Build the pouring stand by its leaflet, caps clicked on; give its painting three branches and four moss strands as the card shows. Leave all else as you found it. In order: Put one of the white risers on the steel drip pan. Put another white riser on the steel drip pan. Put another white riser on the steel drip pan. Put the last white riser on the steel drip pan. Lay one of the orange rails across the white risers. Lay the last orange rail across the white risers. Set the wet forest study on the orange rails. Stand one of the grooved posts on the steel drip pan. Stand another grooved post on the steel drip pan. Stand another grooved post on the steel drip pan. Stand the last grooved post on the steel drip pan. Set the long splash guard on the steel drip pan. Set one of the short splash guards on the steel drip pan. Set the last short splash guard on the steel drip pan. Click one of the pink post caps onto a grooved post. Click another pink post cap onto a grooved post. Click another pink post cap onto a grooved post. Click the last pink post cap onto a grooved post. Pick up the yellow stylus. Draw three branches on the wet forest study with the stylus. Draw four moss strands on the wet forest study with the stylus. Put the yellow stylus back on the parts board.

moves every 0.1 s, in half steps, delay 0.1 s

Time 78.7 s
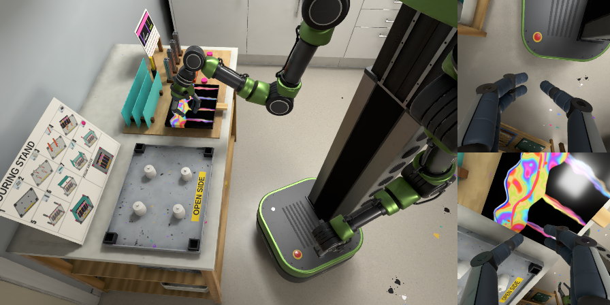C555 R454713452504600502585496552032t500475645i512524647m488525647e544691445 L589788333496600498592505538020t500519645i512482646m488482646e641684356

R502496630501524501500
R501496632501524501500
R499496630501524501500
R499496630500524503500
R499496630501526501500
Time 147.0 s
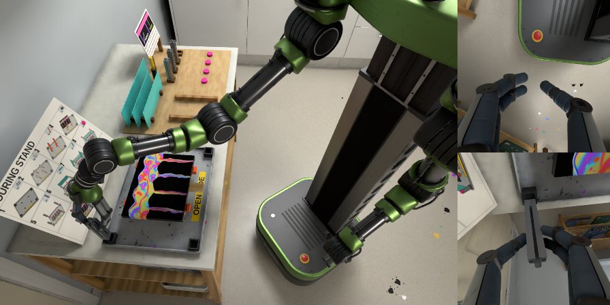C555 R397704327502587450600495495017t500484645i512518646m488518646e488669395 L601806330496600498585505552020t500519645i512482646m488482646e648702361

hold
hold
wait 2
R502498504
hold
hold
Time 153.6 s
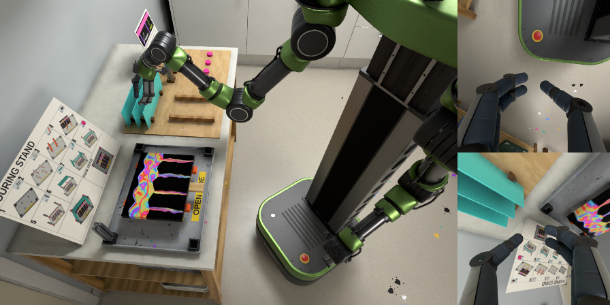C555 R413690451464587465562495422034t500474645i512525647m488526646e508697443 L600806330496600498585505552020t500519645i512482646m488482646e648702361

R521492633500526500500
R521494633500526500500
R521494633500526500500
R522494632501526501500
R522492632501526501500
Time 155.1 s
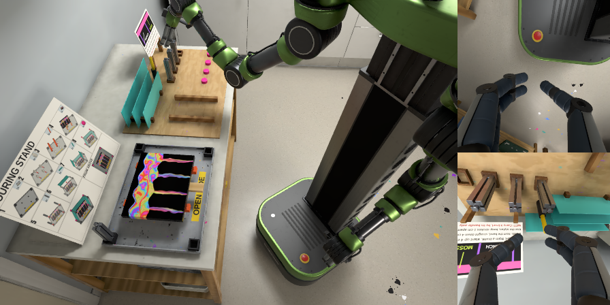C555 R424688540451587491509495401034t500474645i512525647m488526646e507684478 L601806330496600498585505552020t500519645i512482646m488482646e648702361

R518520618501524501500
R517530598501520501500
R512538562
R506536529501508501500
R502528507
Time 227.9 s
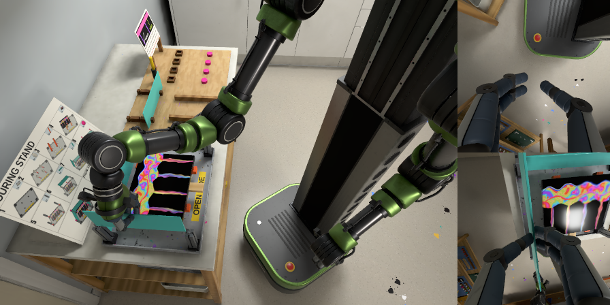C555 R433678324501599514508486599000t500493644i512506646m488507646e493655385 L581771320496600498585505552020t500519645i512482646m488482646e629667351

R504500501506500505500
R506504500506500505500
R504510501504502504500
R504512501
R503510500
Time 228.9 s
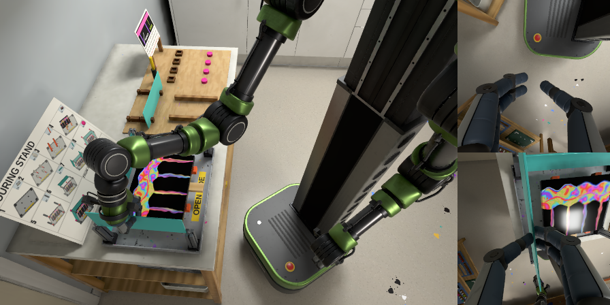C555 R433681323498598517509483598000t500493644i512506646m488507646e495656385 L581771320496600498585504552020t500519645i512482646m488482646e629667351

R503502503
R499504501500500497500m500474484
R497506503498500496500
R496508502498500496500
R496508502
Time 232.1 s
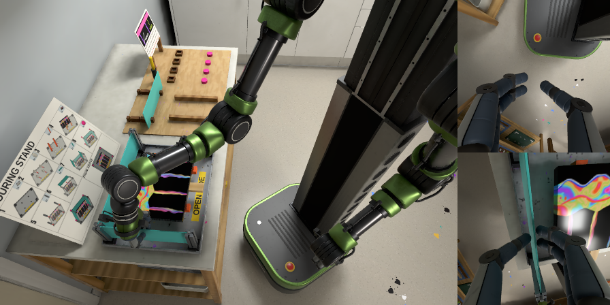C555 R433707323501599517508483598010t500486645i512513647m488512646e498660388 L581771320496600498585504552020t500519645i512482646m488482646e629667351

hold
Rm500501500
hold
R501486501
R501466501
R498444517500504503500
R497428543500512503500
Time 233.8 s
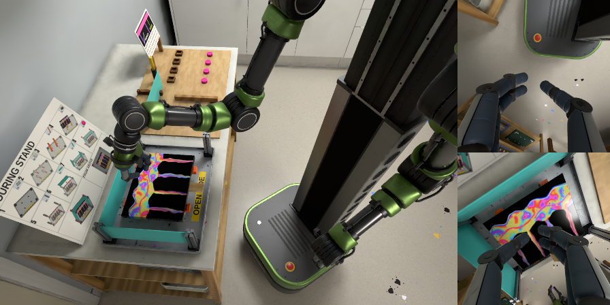C555 R426691372499598518555485583013t500484645i512515647m488515647e508670410 L581771320496600498585505552020t500519645i512482646m488482646e629667351

R484502633506538508500
R484500633506538508500
R482500634507538507500
R482500634507538507500
R484502633507538507500
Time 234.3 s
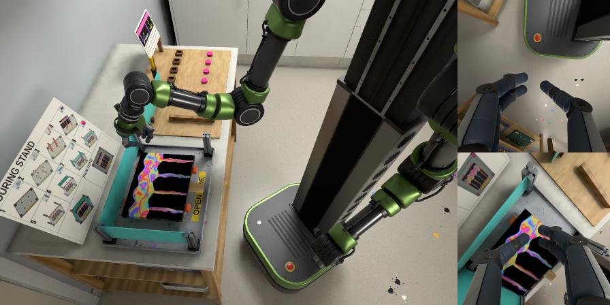C555 R422691398499598522575486565013t500484645i512515647m488515647e511672417 L581771320496600498585505552020t500519645i512482646m488482646e629667351

R484502633507538507500
R484500633509538505500
R482500634509540505500
R484500633509540505500
R484502633509538505500
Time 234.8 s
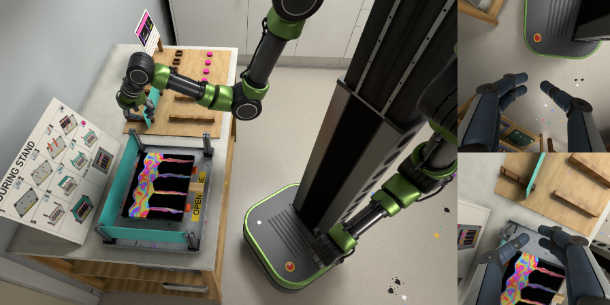C555 R417691431503596527592487536013t500484645i512515647m488515647e510672423 L581771320496600498585505552020t500519645i512482646m488482646e629667351

R484504633510538504500
R482506631510538504500
R482508631510538504500
R482512631509538502500
R483520624509536502500
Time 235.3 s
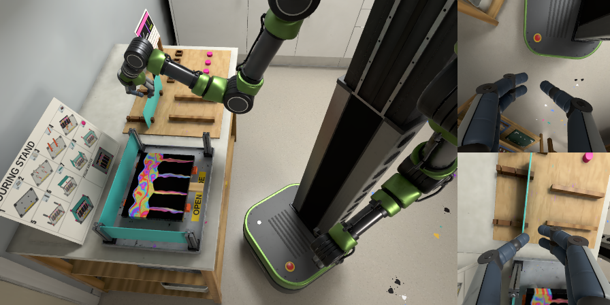C555 R413693460509595531599488507013t500484645i512515647m488515647e504669430 L581771320496600498585505552020t500519645i512482646m488482646e629667351

R485532610509532502500
R491540580507522501500
R496540544504512501500
R499532516
R503520503
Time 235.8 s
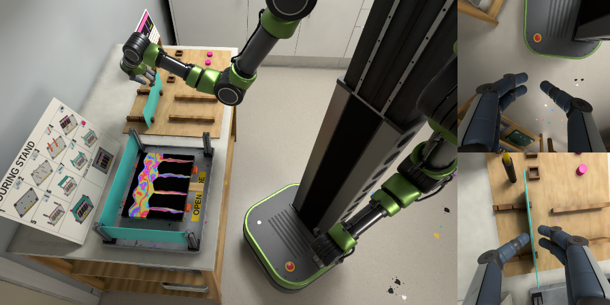C555 R410701479515593532599488488013t500484645i512515647m488515647e500667434 L581770320496600498585505552020t500519645i512482646m488482646e629667351

R504510498
hold
R501500499
hold
hold
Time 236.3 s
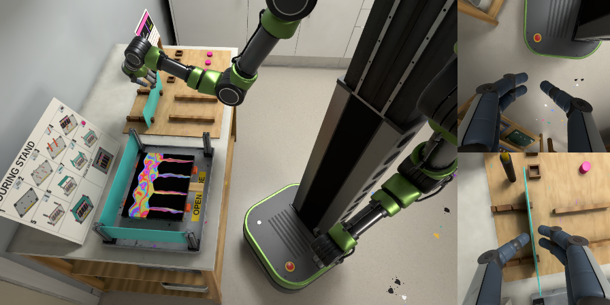C555 R411703479515593533599489488013t500484645i512515647m488515647e500667434 L581771320496600498585505552020t500519645i512482646m488482646e629667351

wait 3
R503496497
hold
hold
R504498498
hold
hold
R503510500
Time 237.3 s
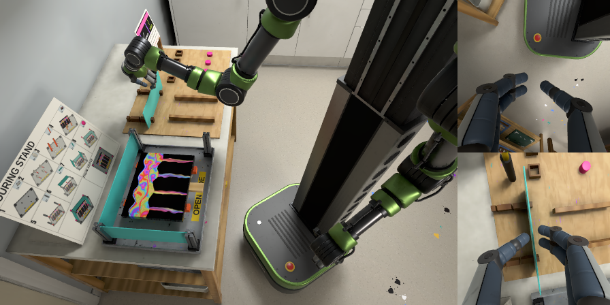C555 R411703479515593533599489488013t500484645i512515647m488515647e501668434 L581771320496600498585505552020t500519645i512482646m488482646e629667351

R503524500
R503538500
R503542500t500504500i500495500m500495500
R503538500t500505500i500494500
R503530500m500494500
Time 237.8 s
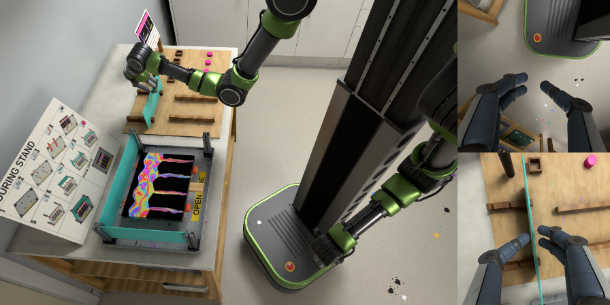C555 R411710479515593533599489488008t500487645i512512647m488512647e502668434 L581771320496600498585505552020t500519645i512482646m488482646e629667351

R504518498t500505500i500494500m500494500
Rt500505500i500494500m500494500
R501500499t500505500m500495500
Rt500505497i500495497m500495497
Rt500518490i500486492m500485492
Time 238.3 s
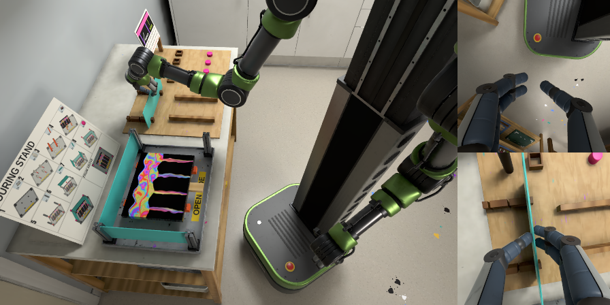C555 R411713479515593533599489488000t500491646i512508648m488508648e502668434 L581771320496600498585505552020t500519645i512482646m488482646e629667351

R503496500t500528481i500477486m500477486
R503478500t500530479i500475485m500475485
R504456498t500529480
R504438493500496500500t500528481
R509430484500490500500
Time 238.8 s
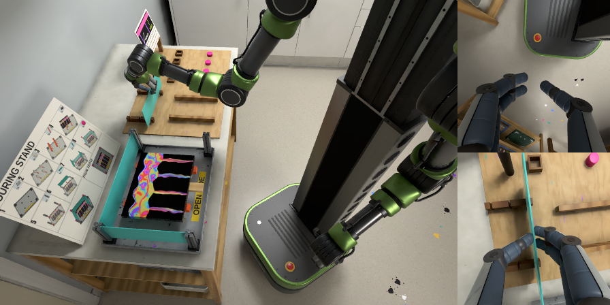C555 R411709479515593533599489488000t500493644i512506646m488506646e502668434 L581770320496600498585504552020t500519645i512482646m488482646e629667351

R516432466500478500500
R526436453500468500500
R532444440500460500500
R534448434500456500500
R536454433501454499500
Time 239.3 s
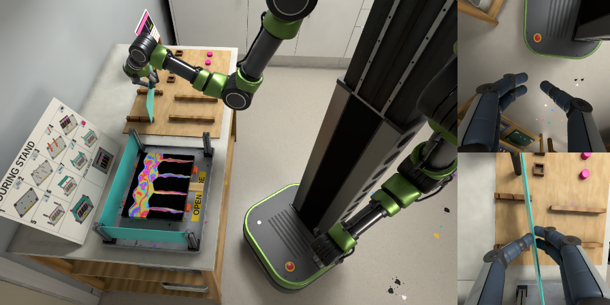C555 R415695470507593535599489509000t500493644i512506646m488506646e506670432 L581771320496600498585504552020t500519645i512482646m488482646e629667351

R534456434500454497500
R534460434500454497500
R534462434499454499500
R534464434499454499500
R534464434499454499500
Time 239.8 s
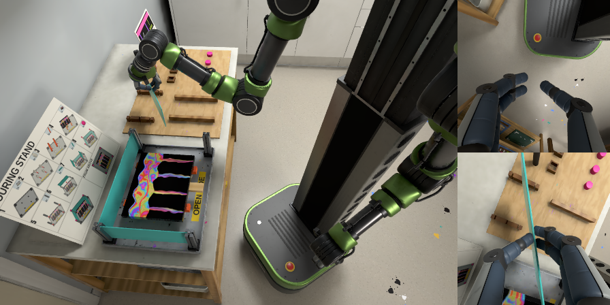C555 R422686456495593536590488543000t500493644i512506646m488506646e514673428 L581771320496600498585504552020t500519645i512482646m488482646e629667351

R534464434500452500500
R533466436500454500500
R533468436499454499500
R533468436500454497500
R533470436500454497500
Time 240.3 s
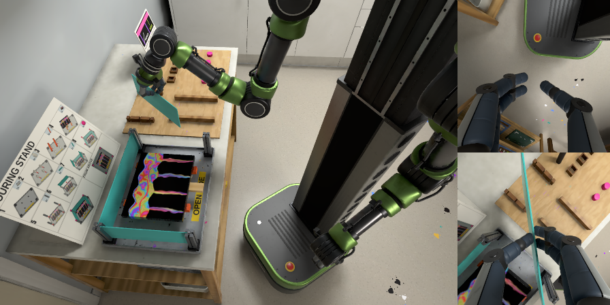C555 R428679441483593532569488571000t500493644i512506646m488506646e520674426 L581771320496600498585505552020t500519645i512482646m488482646e629667351

R532470434500454500500
R533472436500454500500
R534474434500454500500
R533478436499454499500
R532482437499454499500
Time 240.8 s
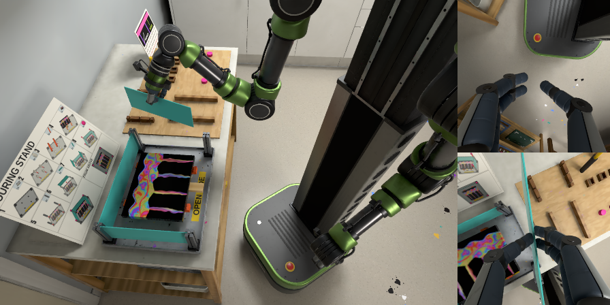C555 R436673425472593524537487592000t500493644i512506646m488506646e523675424 L581771320496600498585505552020t500519645i512482646m488482646e629667351

R529492443499458499500
R525502450500464500500t500527482i500475485m500474485
R518516468501476499500
R510526482
R505528494499494499500
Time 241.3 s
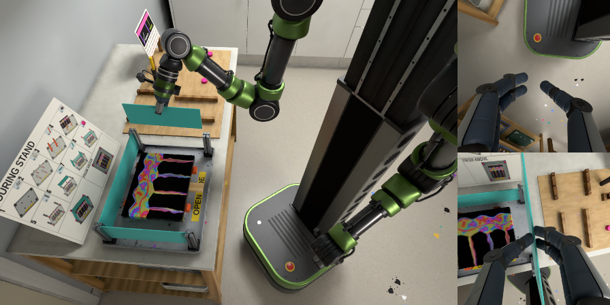C555 R440673416467593518514486598000t500493644i512506646m488506646e526675423 L581771320496600498585505552020t500519645i512482646m488482646e629667351

R503524497
R503516500
hold
R501502501
hold
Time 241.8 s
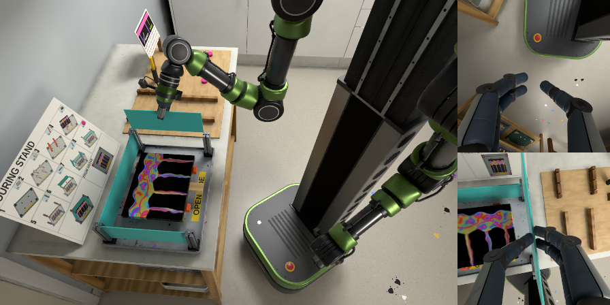C555 R441678415468593516512487598000t500493644i512506646m488506646e530675423 L581771320496600498585505552020t500519645i512482646m488482646e629667351

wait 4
R500500500
hold
hold
hold
R504498501504502501500
R504500501507502504500
R504506501
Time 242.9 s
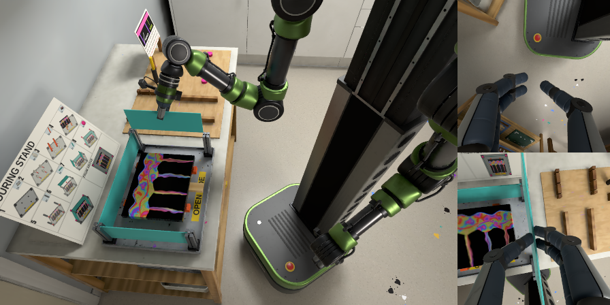C555 R440678415467593517513487598000t500493644i512506646m488506646e530675423 L581771320496600498585505552020t500519645i512482646m488482646e629667351

R506512500503500505500
R506514500
R503512500
R501510501500500500500
R501508501
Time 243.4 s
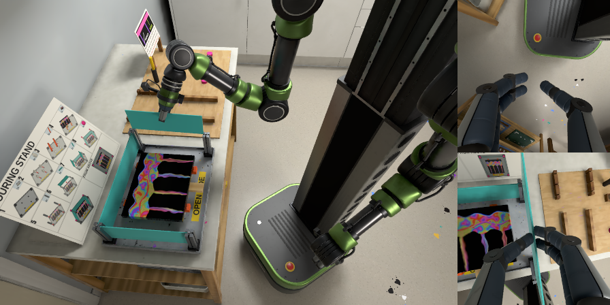C555 R441680416465592520514484598000t500493644i512506646m488506646e534676423 L581771320496600498585505552020t500519645i512482646m488482646e629667351

R503506500
R506504500
R506504500
R503504500500500497500
R500504500t500527483i500474485m500474484
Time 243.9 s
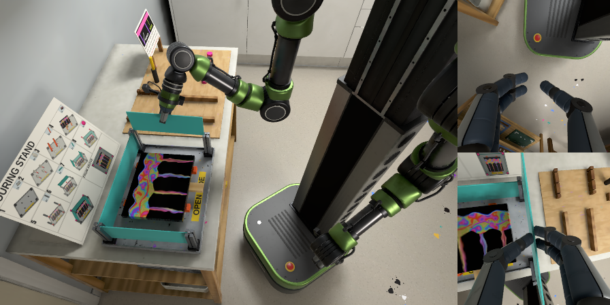C555 R441682416465592520514484598000t500493644i512506646m488506646e535676423 L581771320496600498585505552020t500519645i512482646m488482646e629667351

R497506500500500494500
R497508500
R497508500
R499506501
R500502500
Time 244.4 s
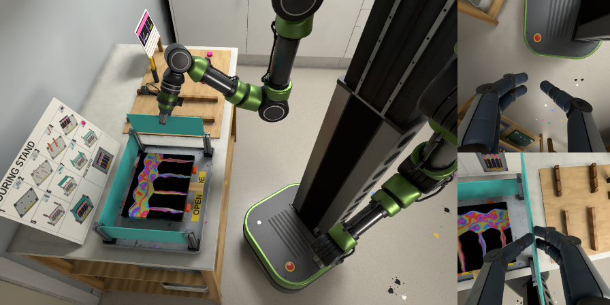C555 R441684416468593519513484598000t500493644i512506646m488506646e534676423 L581771320496600498585505552020t500519645i512482646m488482646e629667351

hold
hold
R503516500
R501534501
R503554500
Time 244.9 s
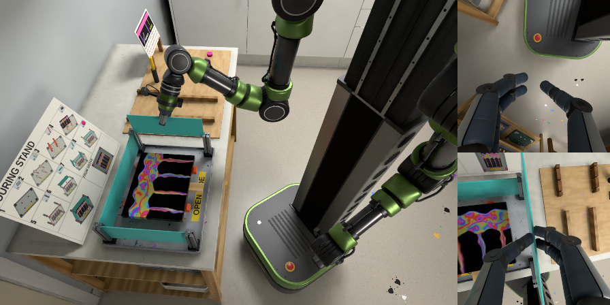C555 R441687416468593519513484598000t500493644i512506646m488506646e535676423 L581771320496600498585505552020t500519645i512482646m488482646e629667351

R500560500
R503568500
R501568501
R501562501
R500552500
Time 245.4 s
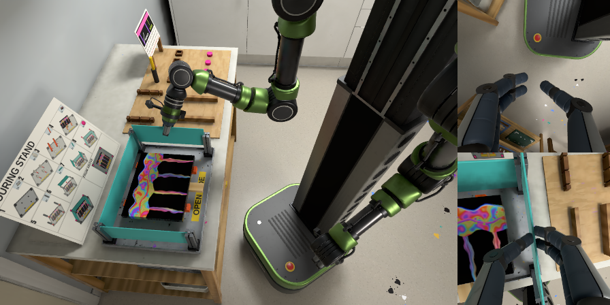C555 R440701416468593519513484598000t500493644i512506646m488506646e542675423 L581771320496600498585505552020t500519645i512482646m488482646e629667351

R501540499
R503530500
R503518500
hold
hold
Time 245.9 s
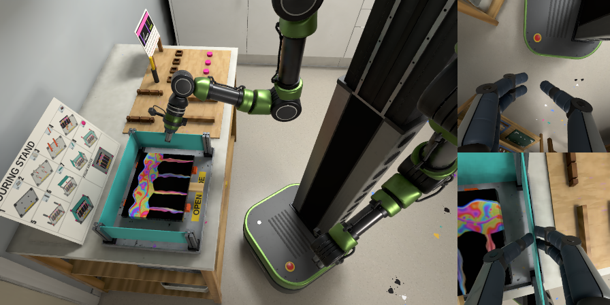C555 R440707416468593519513484598000t500493644i512506646m488506646e544675423 L581771320496600498585505552020t500519645i512482646m488482646e629667351

hold
Rt500520489i500480490m500479489
Rt500507497i500493497m500493497
Rt500499500i500501500m500501500
Rt500498500i500502500m500502500
Rt500497500i500503500m500503500
Rt500496500i500504500m500504500
Rt500494501i500506500m500506500
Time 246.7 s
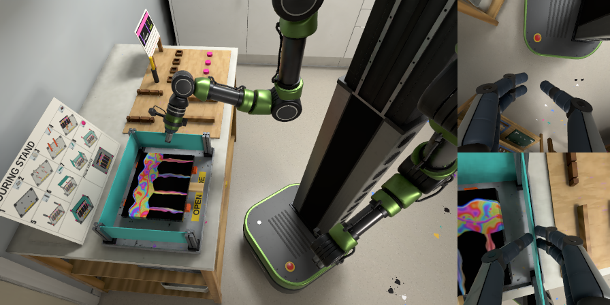C555 R441708416468593519513484598001t500490644i512509646m488509646e544675423 L581771320496600498585505552020t500519645i512482646m488482646e629667351

R500498500
hold
hold
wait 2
R501494501t500495500i500505500m500505500
R501476501t500487500i500513500m500513500
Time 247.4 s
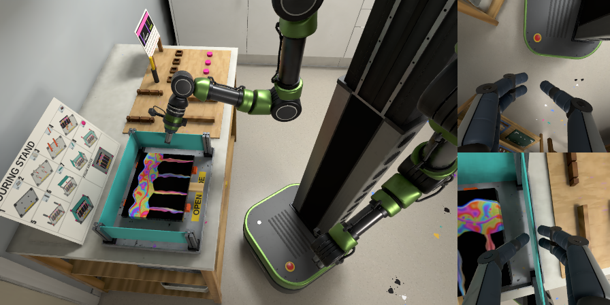C555 R440708416468593519513484598013t500484645i512515646m488515646e544675423 L581771320496600498585505552020t500519645i512482646m488482646e629667351

R503456505t500487500
R507438531498510496500
R513434560497522495500
R520448592494534492500m500502500
R525470613494540489500
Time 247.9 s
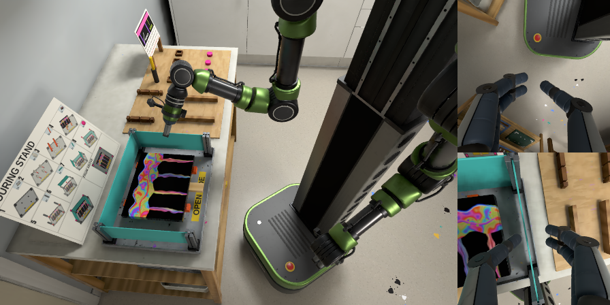C555 R442697422471594520520485597039t500471645i512527647m488527647e541676423 L581771320496600498585505552020t500519645i512482646m488482646e629667351

R529492624494544489500
R529504627494544489500
R529514627492546491500
R529518627492546491500
R529522627491546492500
